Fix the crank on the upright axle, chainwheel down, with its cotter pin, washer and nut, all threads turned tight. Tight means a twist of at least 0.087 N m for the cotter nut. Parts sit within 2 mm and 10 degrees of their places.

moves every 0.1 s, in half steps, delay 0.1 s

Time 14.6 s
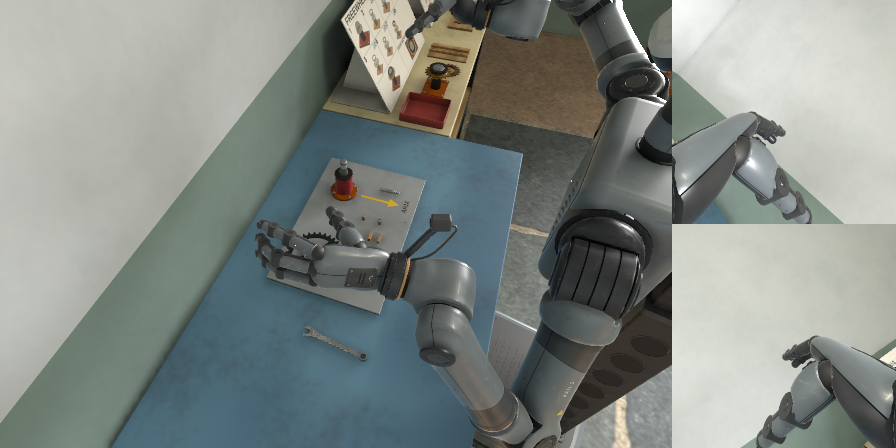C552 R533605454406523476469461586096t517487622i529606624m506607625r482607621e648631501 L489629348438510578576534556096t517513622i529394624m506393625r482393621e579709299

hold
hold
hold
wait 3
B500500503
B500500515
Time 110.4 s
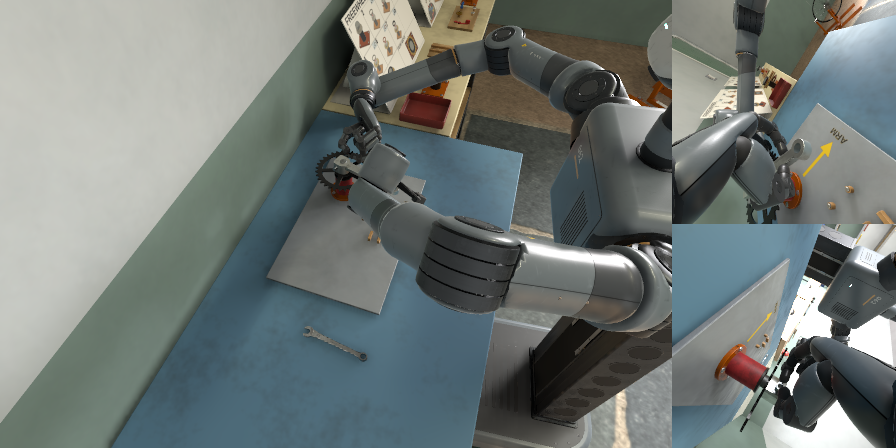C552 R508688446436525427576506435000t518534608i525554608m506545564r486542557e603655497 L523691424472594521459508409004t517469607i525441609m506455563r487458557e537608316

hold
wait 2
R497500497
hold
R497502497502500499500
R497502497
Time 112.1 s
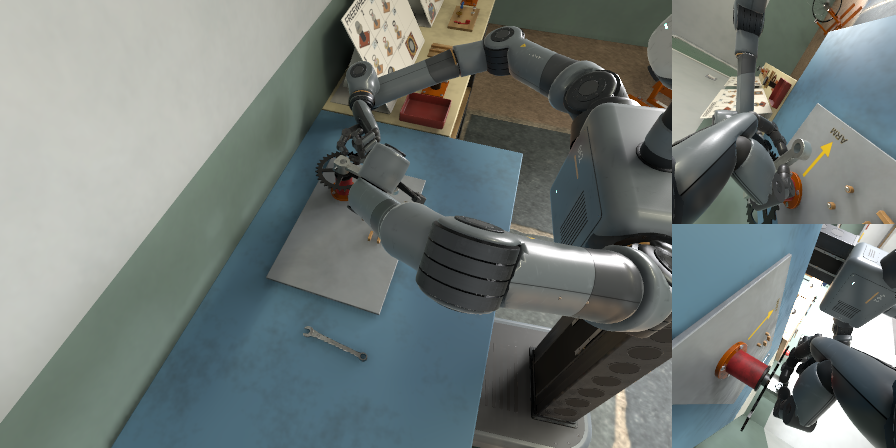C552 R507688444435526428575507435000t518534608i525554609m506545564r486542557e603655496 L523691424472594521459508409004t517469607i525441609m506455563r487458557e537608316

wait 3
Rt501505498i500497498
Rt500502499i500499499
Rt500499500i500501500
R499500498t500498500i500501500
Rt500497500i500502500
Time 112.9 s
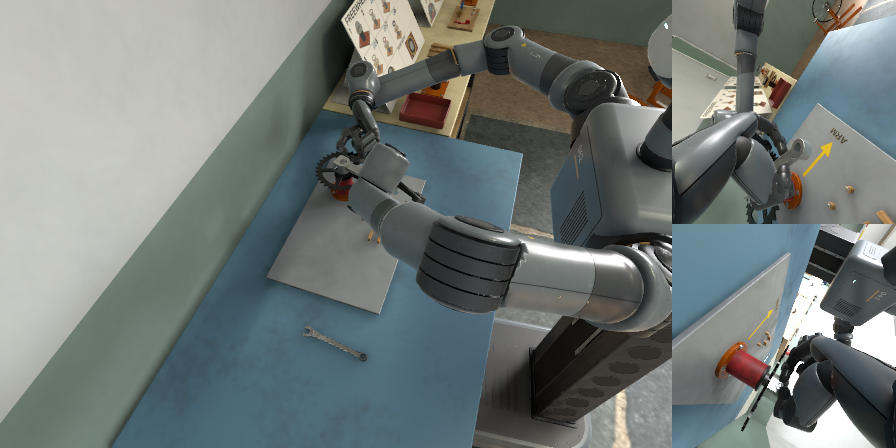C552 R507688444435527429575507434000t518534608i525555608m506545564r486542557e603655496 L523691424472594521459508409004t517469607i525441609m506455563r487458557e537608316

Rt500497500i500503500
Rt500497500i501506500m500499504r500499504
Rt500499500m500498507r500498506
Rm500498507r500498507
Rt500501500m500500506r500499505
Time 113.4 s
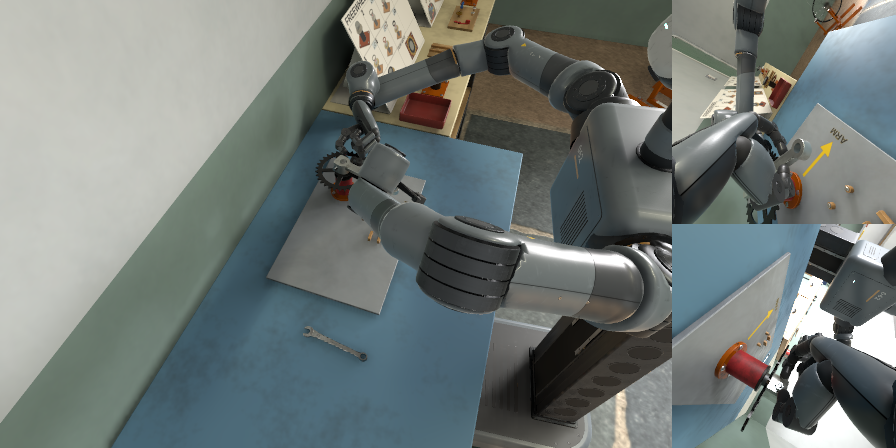C552 R507688444435527429575507434005t518530608i525561609m506543569r487541561e603655496 L523691424472594521459508409004t517469607i525441609m506455563r487458557e537608316

Rm500501504r500500504
Rm500501503
hold
Rm500500501
hold
R498500501505500496500
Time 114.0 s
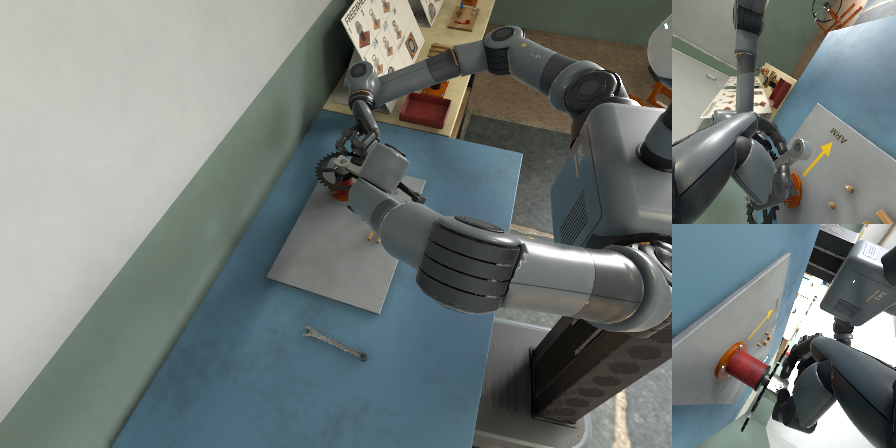C552 R507688444435527429575507434005t518531608i525561609m506544575r487540566e603655496 L523691424472594521459508409004t517469607i525441609m506455563r487458557e537608316

R498498501524510481500e502462506
R498496499546522465500t500501500i500499501
R498494492560528461500t500502499i500498500
R495496489560528469500t500501500
R494498493539518483500t500502499i500498499
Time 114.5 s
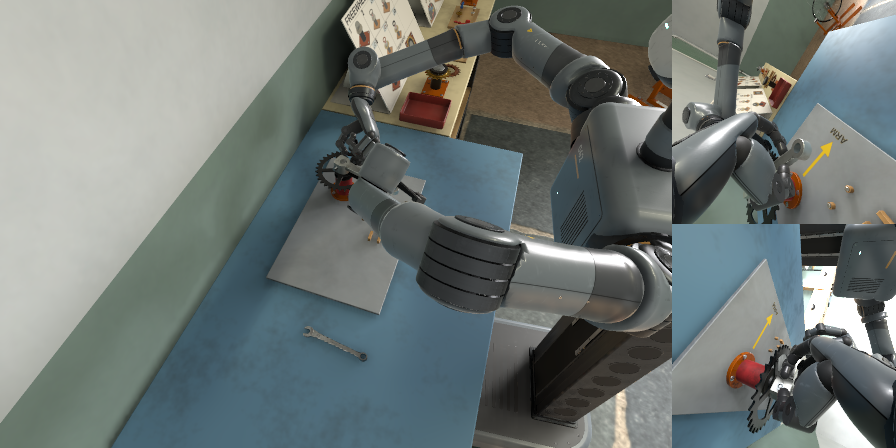C552 R506689444436562455566515427003t518532608i525560609m506544575r487540566e603644497 L523691424472594521459508409004t517469607i525441609m506455563r487458557e537608316

R498498499514506492500t499500500i500500501
Ri500501500
Ri500501500
hold
Rt501500500
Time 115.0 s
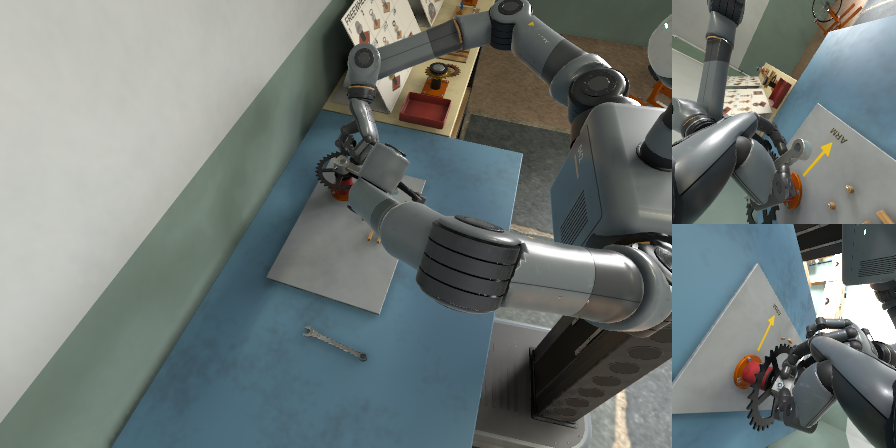C552 R506689444437570466563520425003t517533607i525560609m506544575r487540566e601638497 L523691424472594521459508409004t517469607i525441609m506455563r487458557e537608316

R498502499
R497502497
hold
R499500498
hold
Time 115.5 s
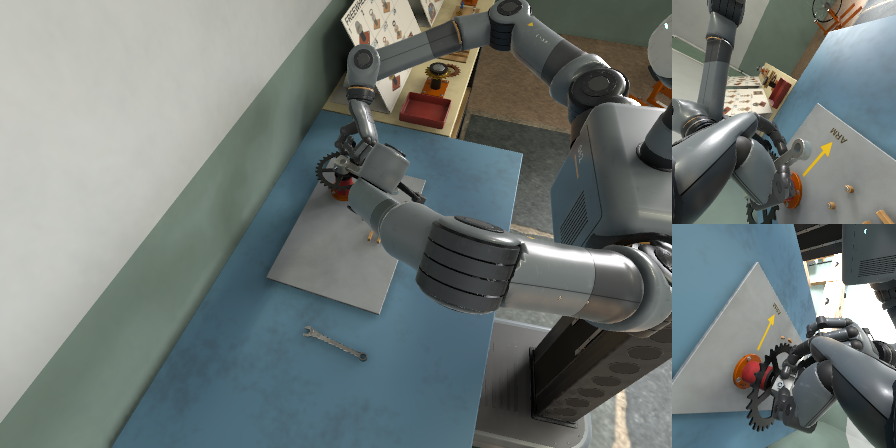C552 R506690443438570466563520425003t518533608i525560609m506544575r487540566e600639496 L523691424472594521459508409004t517469607i525441609m506455563r487458557e537608316

hold
R501502502504502499500t500505500i500495500
R501502502506504498500
Ri500495500
R499502498499500498500t500498500i500495500
R499502498499500496500t500501499i500498499
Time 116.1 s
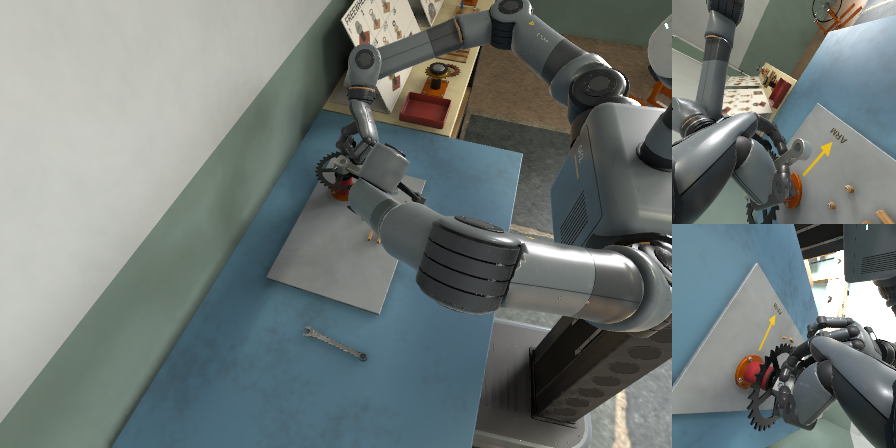C552 R506690444437571469562522425000t517536608i525556609m506544575r487540566e601638497 L523691424472594521459508409004t517469607i525441609m506455563r487458557e537608316

R498502499496500493500t501505497i500496497m500500497r500500497
R494500500475500468500t501509496i499495496
R490500503453500440500t501508496m500500497r500500497
R488502503443500427500t502509496i500493496m500500497r500500497 Lt503490497i499511494r500499499
R490502503443500429500m500500497r500500497
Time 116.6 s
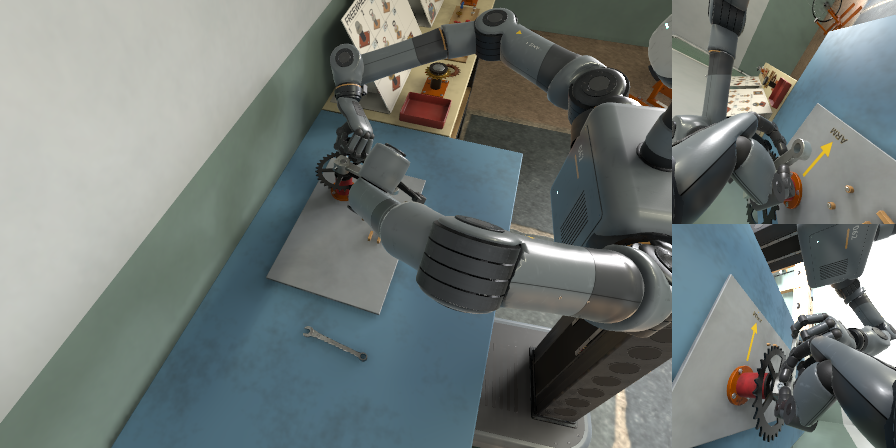C552 R506690444456578455564493424000t517535607i525555609m506544572r487540564e593643493 L523691424472594521459508409004t517469607i525441609m506455563r487458557e537608316

R494502500463500454500m500500497r500500497
R497502497485500481500t501507497i499495497
R499502496496500495500t500502499i500498499m500500501r500500501
Rt500499500i500501500
Ri500502500
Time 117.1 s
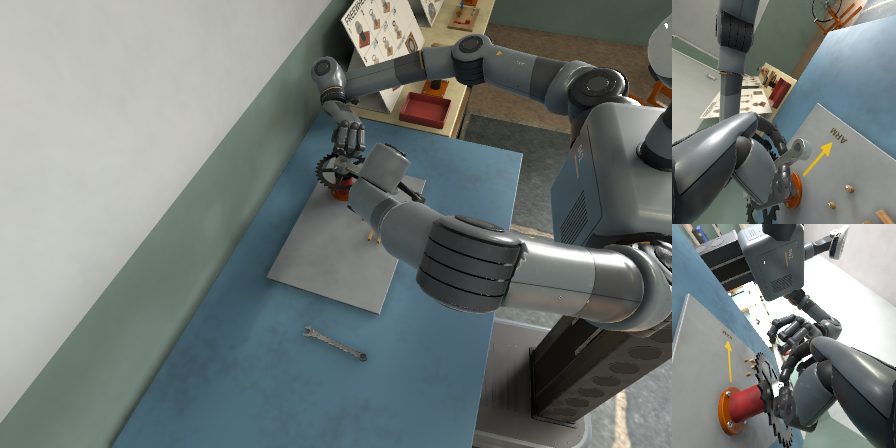C552 R506690444484573433554450432000t517535608i525555609m506544569r487540561e581652484 L523691424472594520459508409004t517469607i525441609m506455563r486457556e537608316

R501502496507500509500t500498500i500503500
R503502495528500534500e539456535
R507500494550500561500
R509498495558500575500
R507498496555500572500t500501500i500498500m500500505r500500505
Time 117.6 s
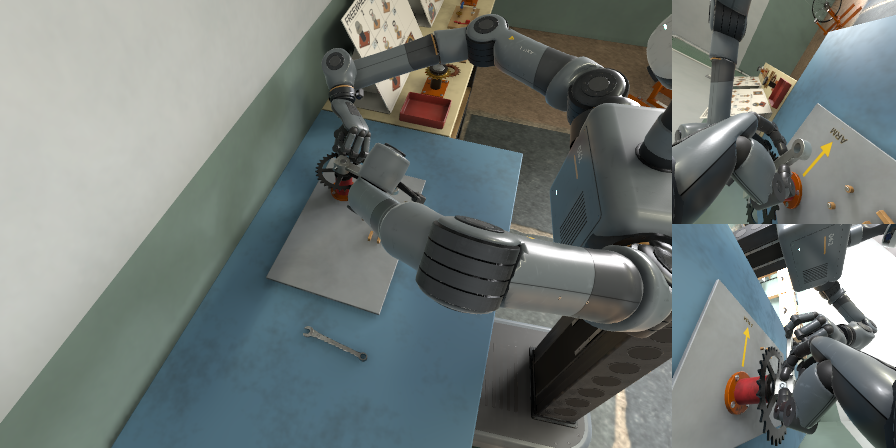C552 R506690444465578448563478425002t517533607i525558608m506544570r487540562e588645490 L523691424472594521459508409004t517469607i525441609m506455563r486457556e537608316

R504498499535500546500i499496500
R502498499514500519500
Ri499496500
R498500501499500498500t501502500i500499499
R496500501t501505499i500497498m500500498r500500498
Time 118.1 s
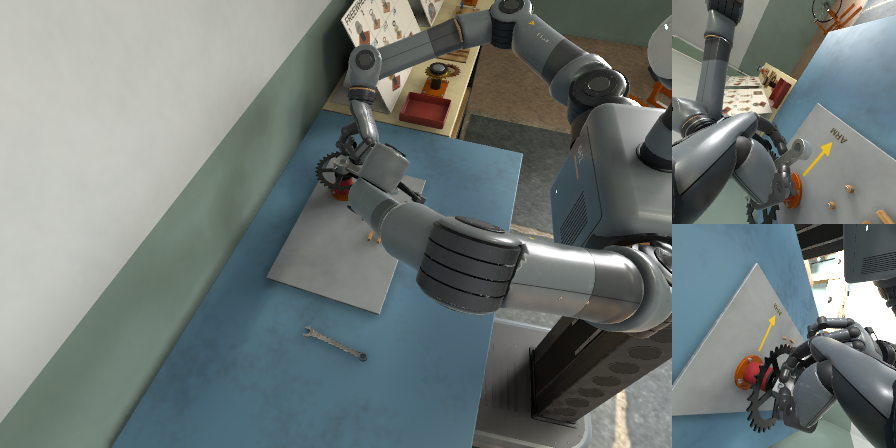C552 R506690444437571469562522425000t517533607i525555609m506544575r487540566e601637497 L523691424472594521459508409004t517468607i525441609m506455563r486457556e537608316

R496500499494500493500t501508497i499494496m500500497r500500497
R494500500474500466500
R490500503452500438500t501508497i499492496m500500497r500500497
R488502503442500425500m500500497r500500497
R490504503443500429500m500500497
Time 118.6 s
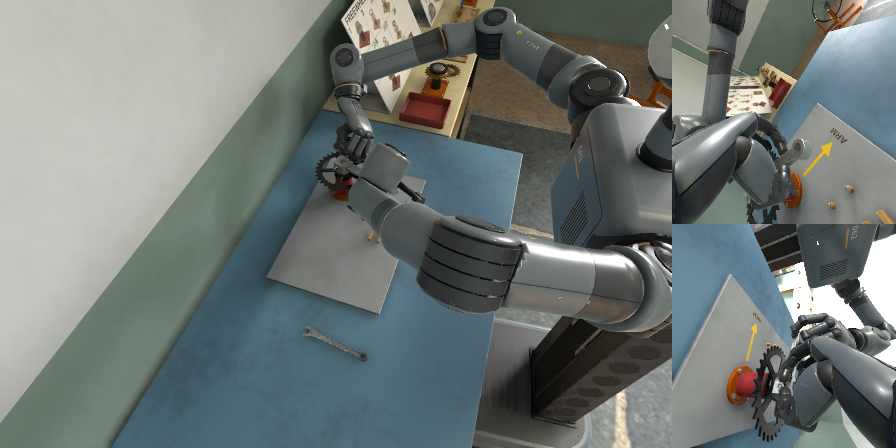C552 R506689444461578451563484424000t517535608i525555609m506544571r487540563e593642493 L523691424472594521459508409004t517468608i525441609m506455563r486457556e537608316

R494504500463500454500t502508496m500500497r500500497
R497504497485500481500t501506497i499494497
R499504496496500495500t501502499i500498499m500500501r500500501
R499504496499500496500t500499500i500501500
R499504496502500499500i500502500
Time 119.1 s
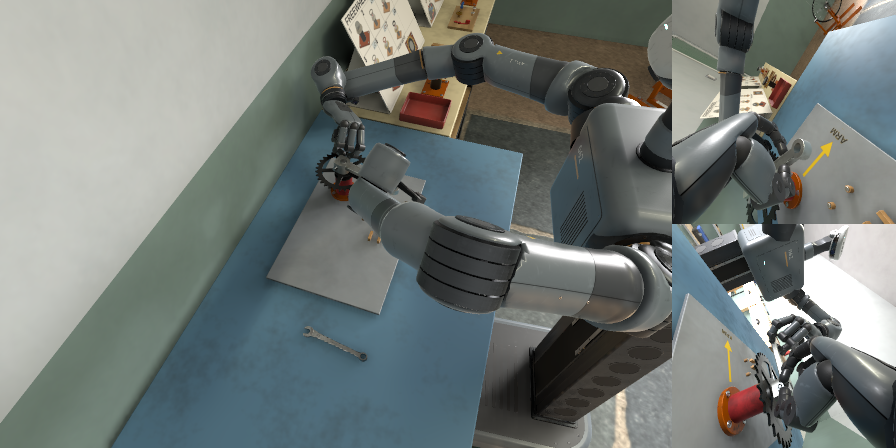C552 R506689444483573433554450432000t517534608i525555609m506544568r487540560e581652484 L523691424472594521459508409004t517468607i525441609m506455563r486457556e537608316

R501502496507500509500t500498500i500503500
R503500495528500534500t500497500
R505500495548500561500
R509498495558500575500t500498501e590428556
R510498497557500571500t500504501i500497500m500500506r500500505
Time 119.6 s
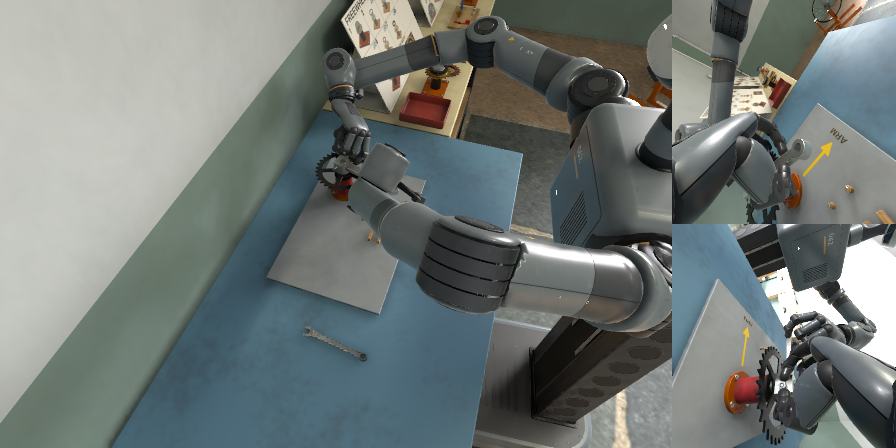C552 R506690444465578448563478425003t517532607i525558609m506544569r487540562e589646490 L523691424472594521459508409004t517468607i525441609m506455563r486457556e537608316

R506498498535500546500t500506500i499495500
R501500498514500519500t500506500m500500504
Rt500500499i500499499
R496502499499500498500t501503498i500497498m500500499
R496502501499500496500t502507496i500494496m500500497r500500497
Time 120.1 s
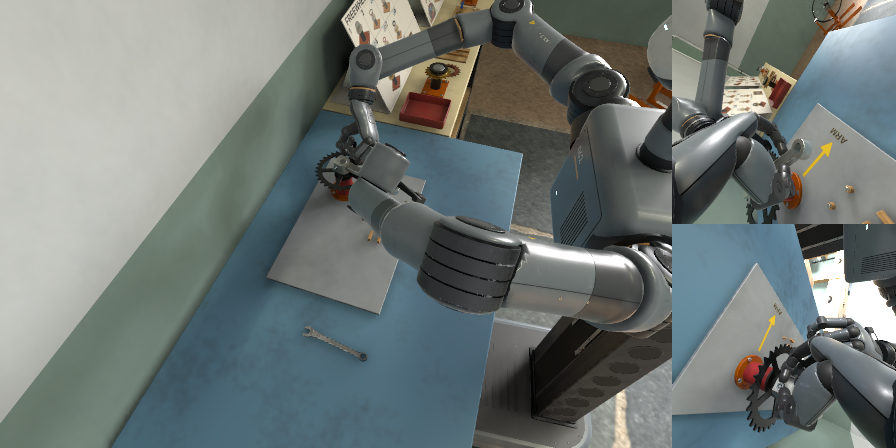C552 R506690444437571469562522425000t517534608i525555609m506544575r487540566e601637496 L523691424472594521459508409004t517468608i525441609m506455563r486457556e537608316

R496500501493500491500t502509496i500492496
R494500502475500468500m500500497r500500497
R491500505453500440500m500500497r500500497
R489502505442500425500m500500497r500500497
R490504503443500429500m500500497r500500497
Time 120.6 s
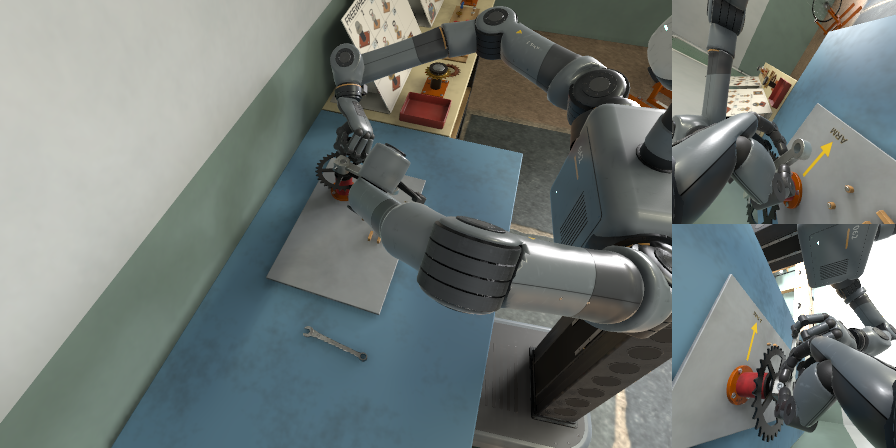C552 R506690444461578451563484424000t516534608i525555610m506544570r487541562e593642493 L523691424472594521459508409004t517468608i525441609m506455563r486457556e537608316

R494504500463500454500
R498504499484500479500t502506497i500494496m500500498r500500498
R499502496496500493500t501502499i500498499m500500501r500500501
Rt500499500i500501500
R501502496501500502500t500499500i500502500
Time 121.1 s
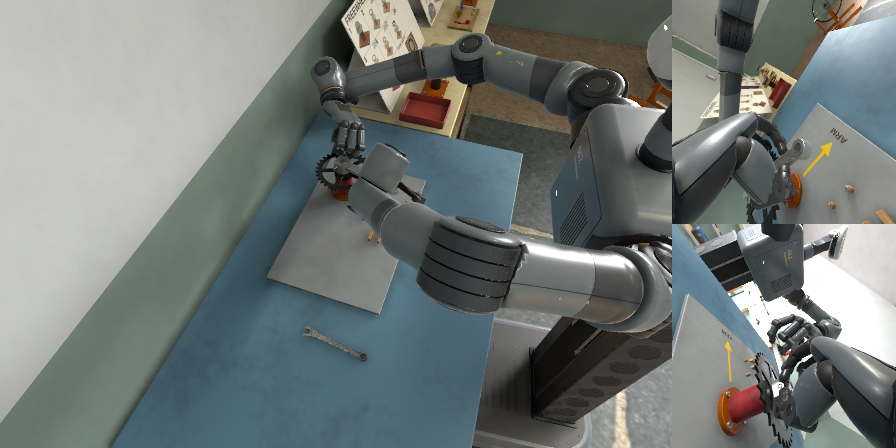C552 R506690444484573434554450432000t516534608i525555609m506544568r487541560e581652484 L523691424472594521459508409004t517468608i525441609m506455563r486457556e537608316

R501502496507500509500t500498500i500503500
R503500497528500534500t500498500
R505500495550500561500
R507498496557500573500t499498500
R507498496555500572500t500504500i499497500m500500506r500500506e584438541
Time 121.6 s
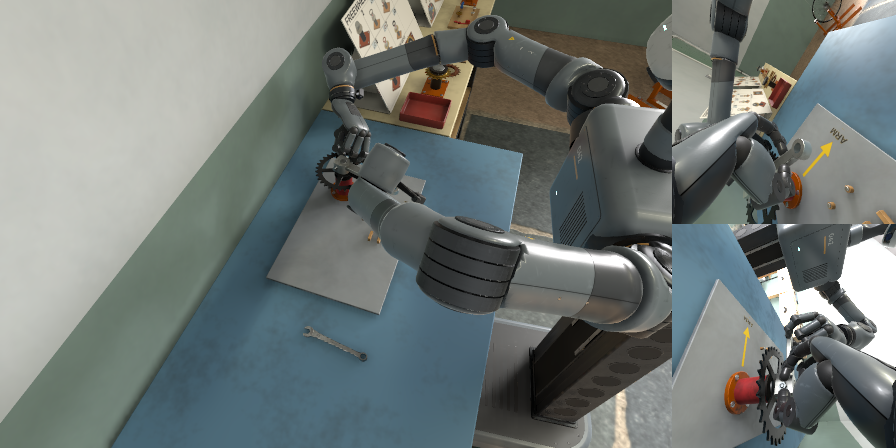C552 R506690444459578453564487424003t517532608i525558609m506544569r487541561e589645490 L523691424472594521459508409004t517468607i525441609m506455563r486457556e537608316

R503498497535500546500t501506500i500495500e556460524
R501498498515500519500t501506500i500495500
Rt501500500
R498502501498500499500t501502498i500497497m500500499r500500499
R498502501497500497500t501506497i500494496m500500497r500500497
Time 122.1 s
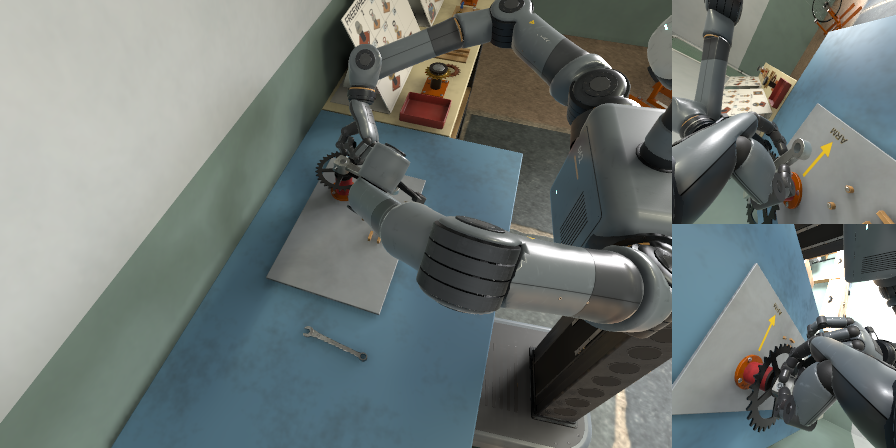C552 R506690444437572469562522425000t517534608i525555610m506544575r487541567e601637496 L523691424472594521459508409004t517468608i525441609m506455563r486457556e537608316

R496502501494500493500t501508496i499493495
R495500504475500468500m500500497r500500497
R493500504452500438500t501508496i499492495m500500497r500500497
R489502505443498427500t502508496m500500497r500500497
R490504503445498428500m500500497r500500497
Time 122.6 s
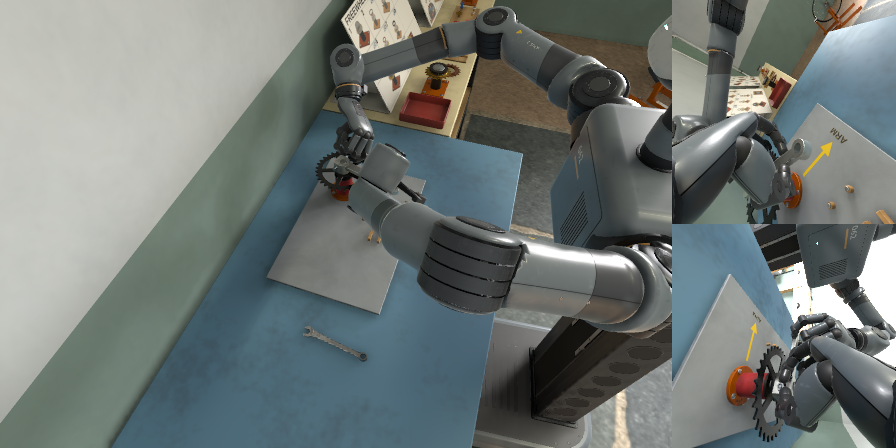C552 R506690444461578451563484424000t516535608i525555609m506544570r487541562e593642493 L523691424472594521459508409004t517468608i525441609m506455563r486457556e537608316

R494504500465500454500m500500497r500500497
R497504497485500481500t502506498i500494497m500500498
R499502496496500495500t501502499i500498499m500500501r500500501
R499502496499500496500t500499500i500501500m500500502r500500502
R499502496502500499500i500502500
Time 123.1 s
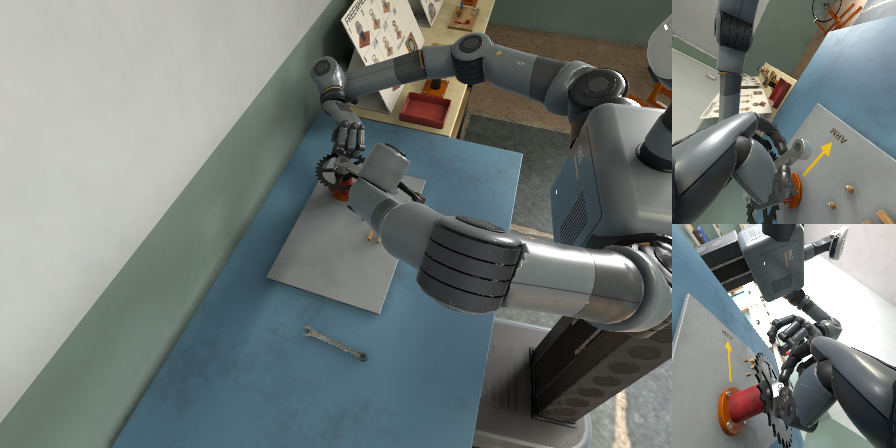C552 R506689444484573433554450432000t516534608i525554609m506544568r487541560e581652484 L523691424472594521459508409004t517468608i525441609m506455563r486457556e537608316

R501502496507500509500t500498500i500503500
R503500495528500536500t500497500i500503500
R505500495548502561500
R509498495557500573500
R509500495556500570500t499499501e586440543
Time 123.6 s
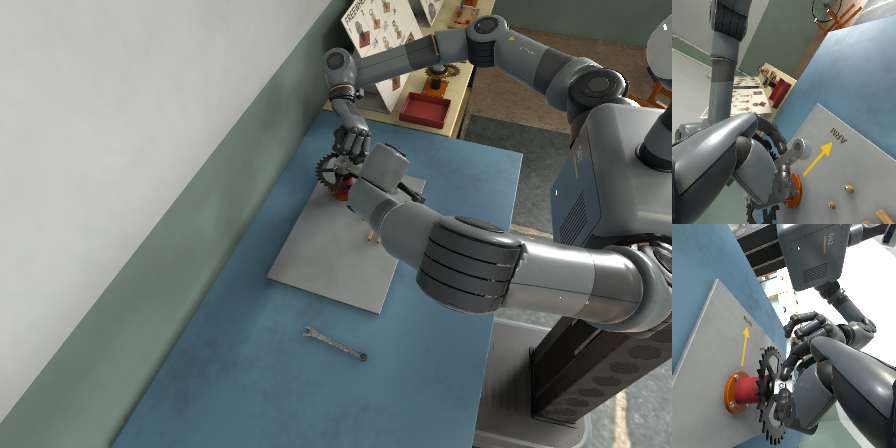C552 R506690444459578452564487424003t517532607i525558609m506544569r487541561e589645490 L523691424472594521459508409004t517468608i525441609m506455563r486457556e537608316

R503498497535500544500t500501500i500501500m500500502r500500502e554460523
R500498500511500518500t500502500m500500504r500500504
Rt501502500m500500504r500500504
Rm500500503r500500503
Rm500500502r500500502
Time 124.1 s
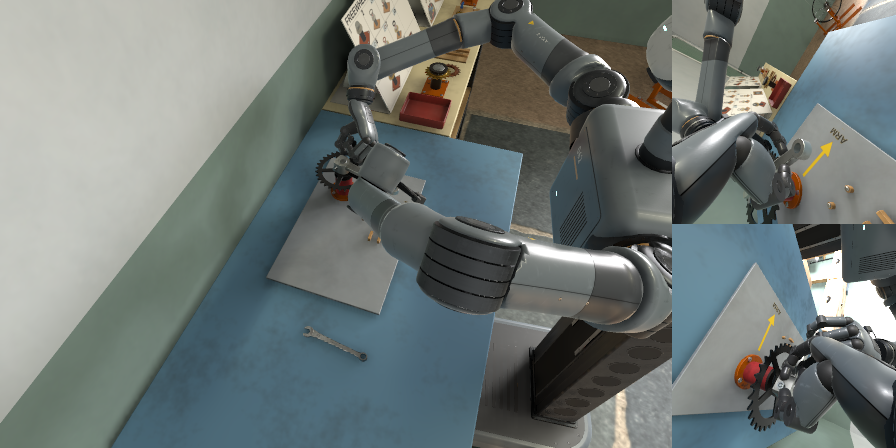C552 R506690444438572468562521424002t517533607i525559609m506544573r487541565e600637496 L523691424472594521459508409004t517468608i525441609m506455563r486457556e537608316

hold
R500502500m500500501
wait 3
R500500500502500499500t500505500i499495500
R499500498502498501500
Ri499495500
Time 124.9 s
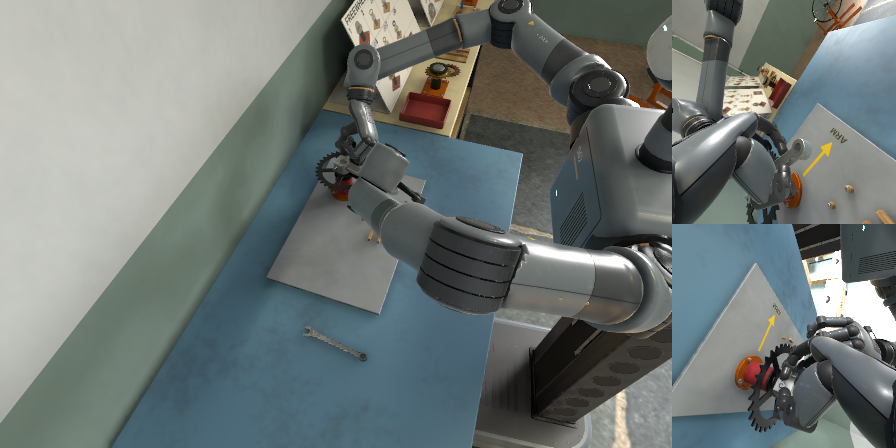C552 R506690444438572469562521424000t517534608i525558609m506544575r487541566e600637496 L523691424472594521459508409004t517468608i525441609m506455563r486457556e537608316

R498502499499500498500t501502498i500498498
R498502499t502507496i500494496m500500498r500500498
R498502499494500493500t502511494i499490493m500500497r500500497
R496500501475500468500t502512494i499489493
R493500504454500440500t502511494i499490494m500500497r500500497
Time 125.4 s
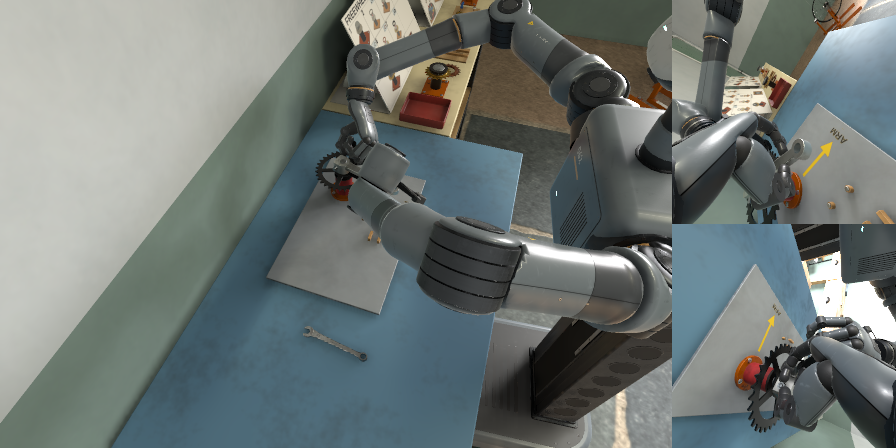C552 R506690444440573467563519425000t517535608i525556609m506544573r487541565e600637496 L523691424472594521459508409004t517468608i525441609m506455563r486457556e537608316

R491502505443500427500t503513493i499489493m500500497r500500497
R491504505443500428500m500500497
R494504502465500454500m500500497r500500497
R498504499486500481500t502510495i499492495
R499502496496500493500t501503499i500497499m500500501r500500501
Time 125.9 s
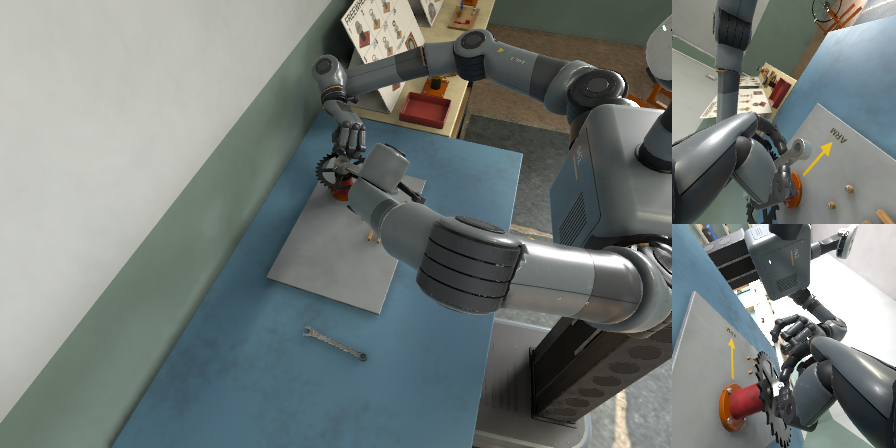C552 R506690444482574435556453432000t516535608i525555609m506544568r487541560e581651485 L523691424472594520459508409004t517468608i525441609m506455563r486457556e537608316

Rt500499500i500501500
R501502496501500502500t500498500i500502500
R501502498507500511500t500498500i500503500
R503502497528502534500t500498500
R505500495547502560500
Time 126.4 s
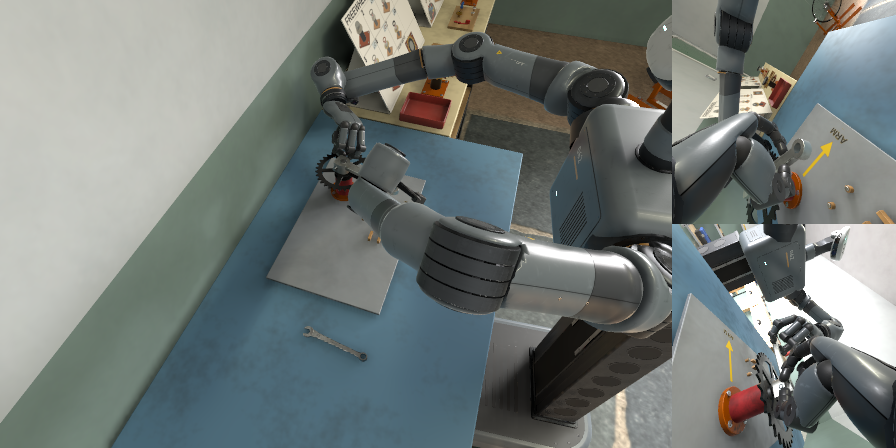C552 R506690444482574435556453432001t516533608i525557609m506544569r487541561e581651484 L523691424472594521459508409004t517468608i525441609m506455563r486457556e537608316

R509498493557500573500
R507498496555500572500t501504500i500497500m500500506r500500505
R504498499535500546500t501502500i500495500e556458524
R502498499515500519500m500500504
R498502499503500503500t500501500i500499500
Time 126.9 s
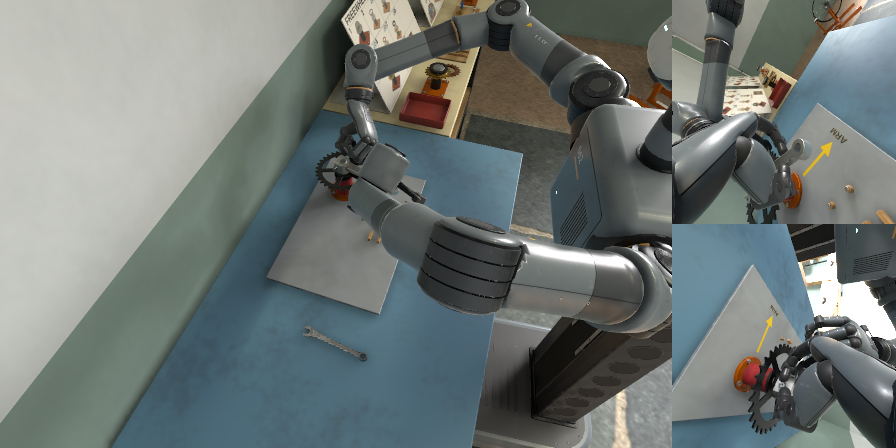C552 R506690444439572468563519425000t517534608i525556609m506544574r487540565e600637496 L523691424472594521459508409004t517468608i525441609m506455563r486457556e537608316

Rt501505498i500496497m500500499
R498502501497500497500t501510495i499492494m500500497r500500497
R498500501493500491500t502513493i499489492
R497500503475500468500t502513494m500500497r500500497
R493500504453500440500i499488492m500500497r500500497
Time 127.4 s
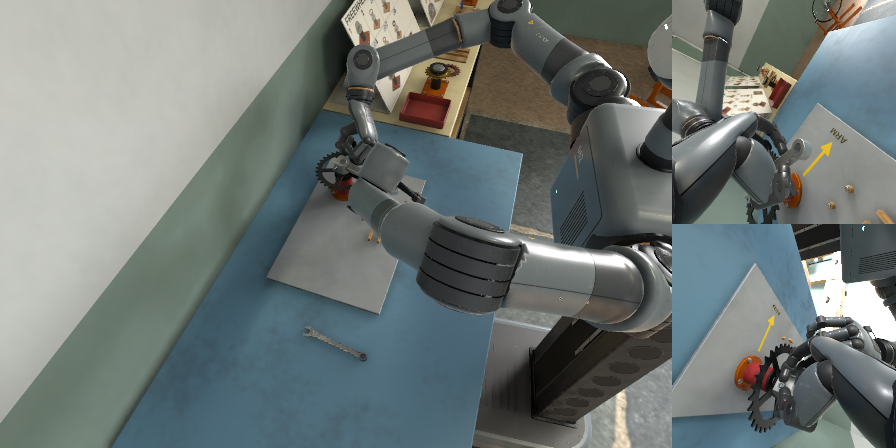C552 R506690444440573468563519424000t517534608i525556609m506544572r487541564e600637496 L523691424472594521459508409004t517468608i525441609m506455563r486457556e537608316

R491500505443498427500m500500497
R490502503445498428500m500500497r500500497
R494502502465500454500
R498502499485500481500t502510495i499491494m500500498
R499502498496500495500t501503498i500497498m500500501r500500501
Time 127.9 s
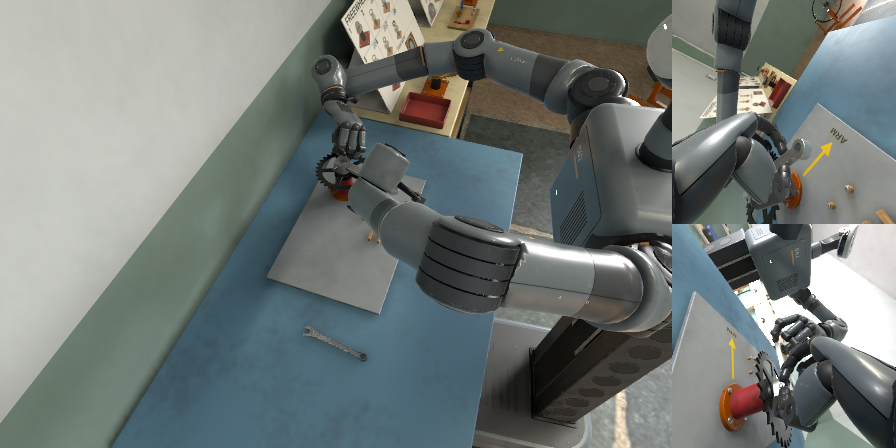C552 R506690444482574435556453432000t517535608i525556609m506544568r487541560e581650484 L523691424472594520459508409004t517468608i525441609m506455563r486457556e537608316

R499502498499500496500t500499500i500501500
R501500498502500499500t500498500i500502500
R501500498507500509500t500498500i500503500
R503500497527500536500t500498500
R505500496548502561500
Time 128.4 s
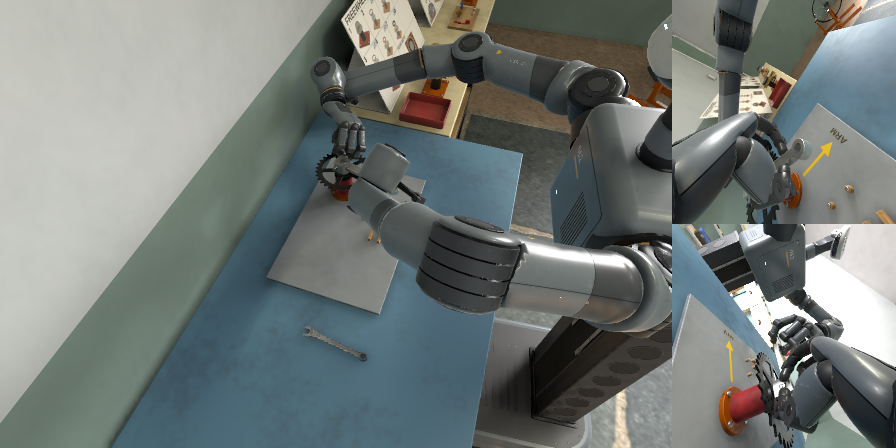C552 R506690444484574434555451432001t517533608i525557609m506544569r487541561e581651484 L523691424472594521459508409004t517468608i525441609m506455563r486457556e537608316

R507498496558502575500
R507498496555500572500t501504500i500497500m500500506r500500506
R505498496535500546500t501506500i500495500
R501498498515500519500i499495500
Rt500500499i499494500
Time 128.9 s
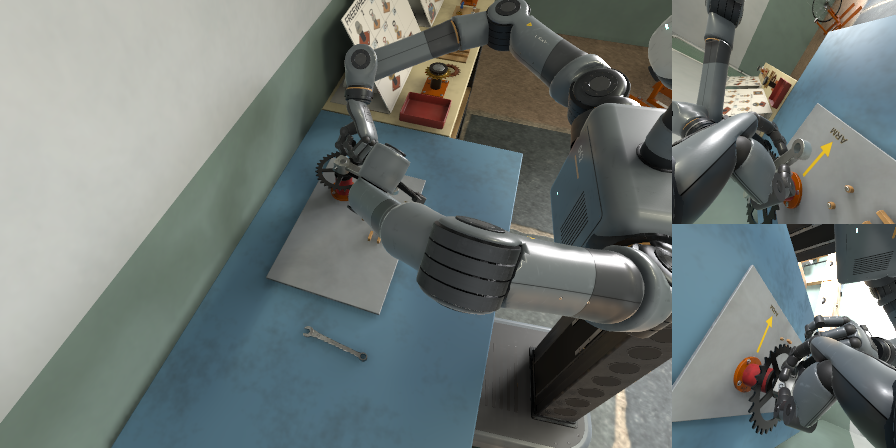C552 R506690444441573466563517424000t517534608i525557609m506544572r487540564e600638496 L523691424472594521459508409004t517468608i525441609m506455563r486457556e537608316

Rt501503498i500497498
R498502501498500499500t501508496i499493495m500500497r500500497
R496502501494500493500t502513494i499490492
R494500502474500466500t502513494i499488492m500500497r500500497
R491500505452500438500m500500497r500500497
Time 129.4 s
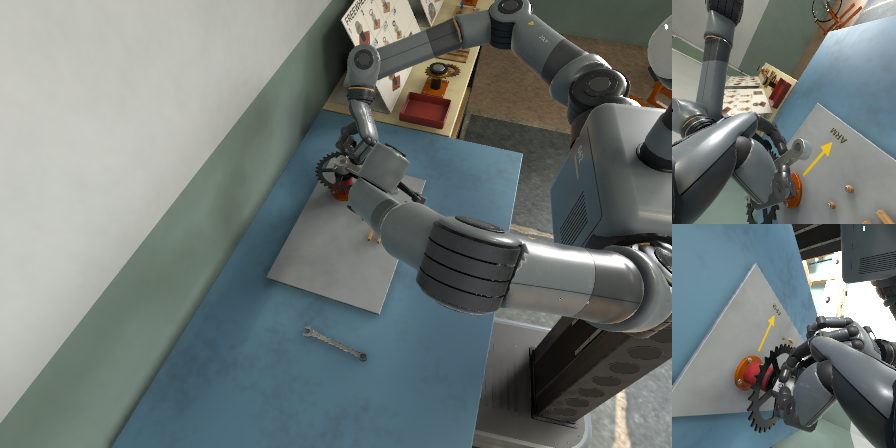C552 R506690444438572468563520425000t517535608i525555610m506544573r487541565e600638496 L523691424472594521459508409004t517468608i525441609m506455563r486457556e537608316

R488502503443498427500t503513494i499487492m500500497r500500497e407554449
R490502503445498428500m500500497r500500497
R494504500465500454500m500500497r500500497
R495504497485500481500t502510495i499490493
R499504496496502495500t501504499i500497498m500500501r500500501
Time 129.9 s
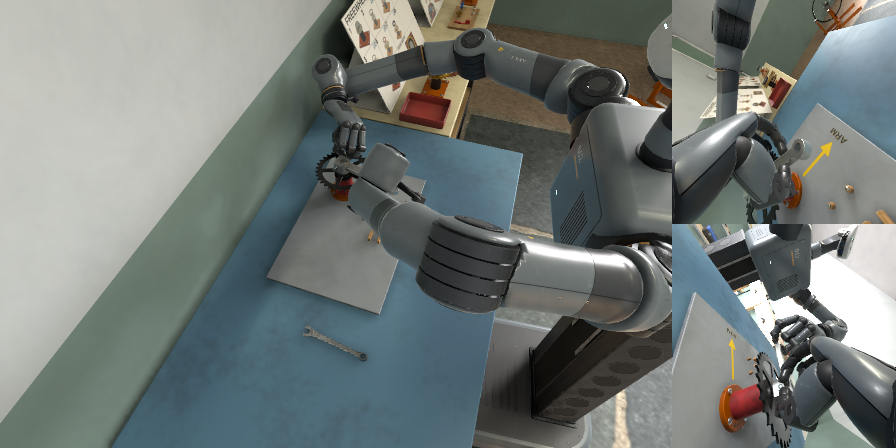C552 R506690444483574435556453432000t516535608i525555610m506544568r487541560e581650484 L523691424472594520459508409004t517468608i525441609m506455563r486457556e537608316

R499502496499500496500t500499500i500501500
R499502496502500499500i500502500
R499502496507500509500t500498500i500503500
R503502495527500536500t500497500i500503500
R505502495548500562500t500496500
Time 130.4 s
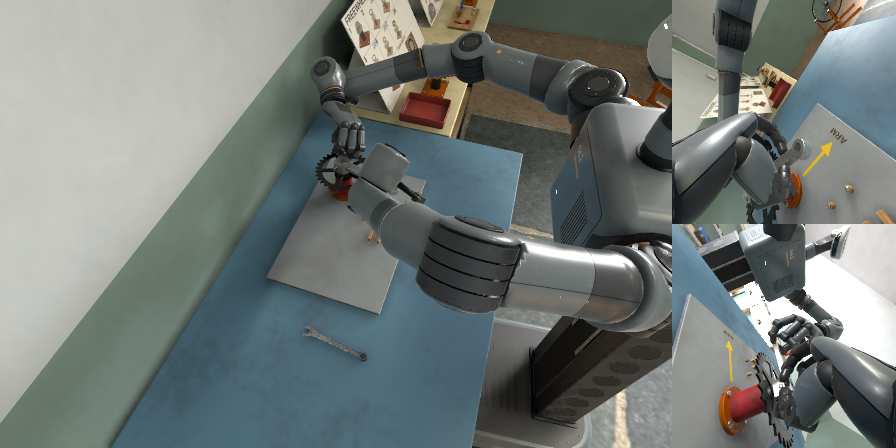C552 R506690444483574435555453432000t516534607i525556610m506544569r487541561e581650484 L523691424472594520459508409004t517468608i525441609m506455563r486457556e537608316

R509498493557502573500
R507498494557502571500t501503500i500496499m500500506r500499506
R503498497536500548500t501506500i499494499
R502498499514498519500
Rt501500500i500499500
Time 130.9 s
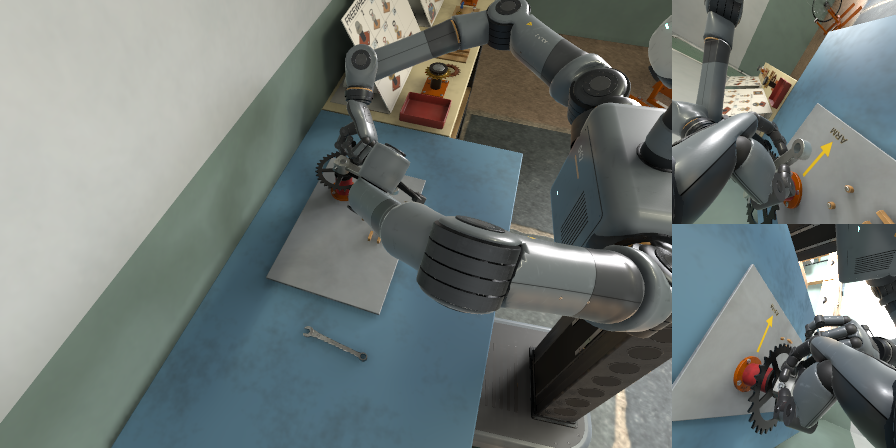C552 R506690443439572468563520425000t517534607i525555609m506544574r487540566e600637496 L523691424472594521460508409004t517468608i525441609m506455563r486457556e537608316

R498502501499500498500t501504497i500495496m500500499r500501499
Rt501509495i499491493m500500497r500500497
R496500501494500491500t502512494i499488492
R495500504474500466500m500500497r500500497
R491500505455500440500t502512494i499487492m500500497r500500497
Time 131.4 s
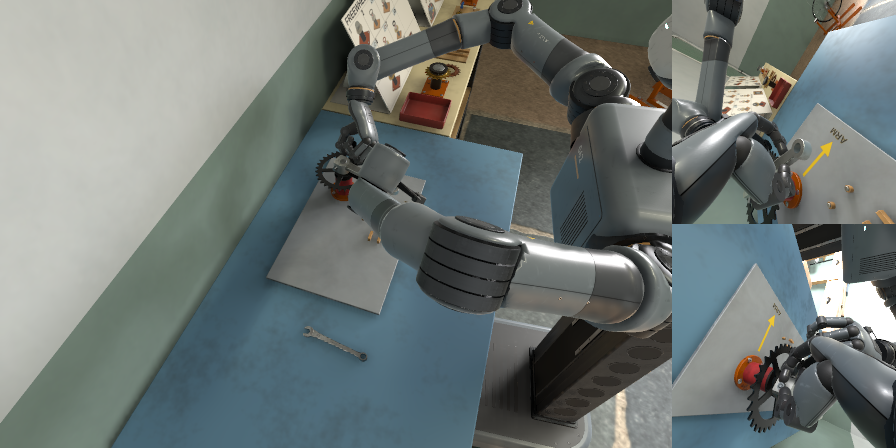C552 R506690443439573467563519425000t517534607i525555609m506544573r487540564e599637496 L523691424472594521460508409004t517468608i525441609m506455563r486457556e537608316

R491502505443500427500m500500497r500500497
R491504505443500428500m500500497r500500497
R494504502465500454500
R498504499486500481500t502509496i499490494m500500498r500500498
R499504498496500493500t501503499i500497498m500500501r500500501
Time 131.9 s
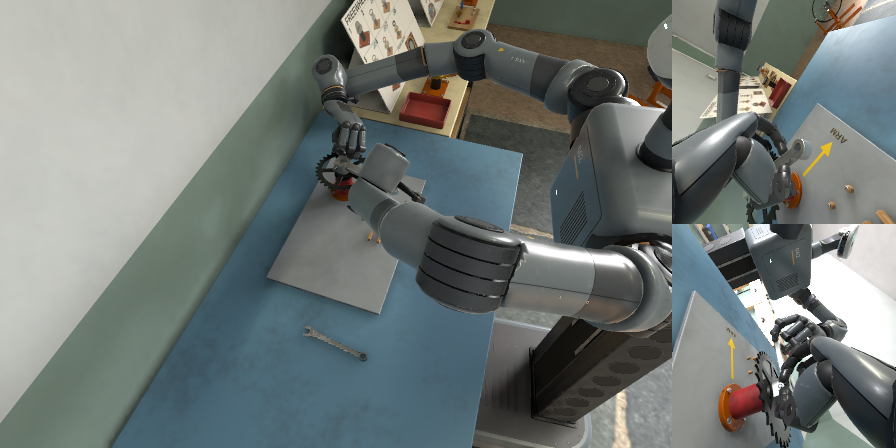C552 R506690444481574436557455431000t516535607i525555610m506544568r487540560e582651485 L523691424472594520459508409004t517468608i525441609m506455563r486457556e537608316

Rt500499500i500501500
R499502498502500499500t500498500
R501502498508500508500t500497500i500502500
R503500495526500534500i500503500e539456535
R505500495548500561500
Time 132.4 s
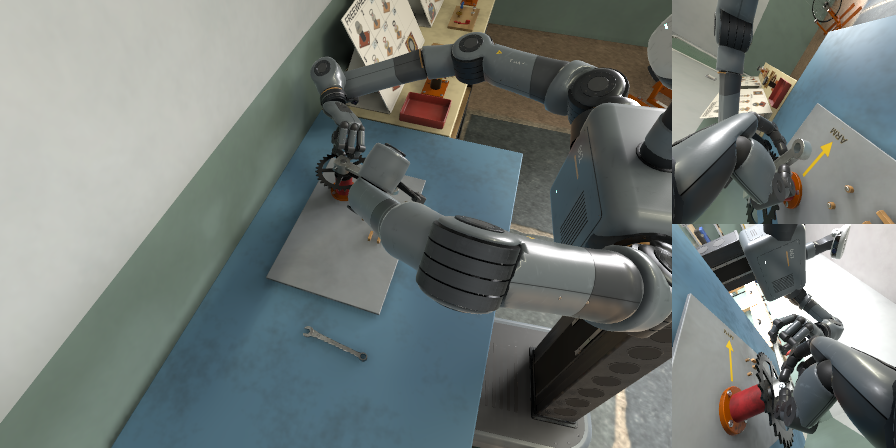C552 R506690444483574435555453431001t516533607i525556610m506544569r487540561e581651484 L523691424472594521459508409004t517468608i525441609m506455563r486457556e537608316

R509498495558500575500i500501500
R507498496555500572500t500499500
R503498497535500544500i500501500m500500501r500500501
R499498498513500517500t500502501m500500503r500500503
R498500501m500500504r500500504
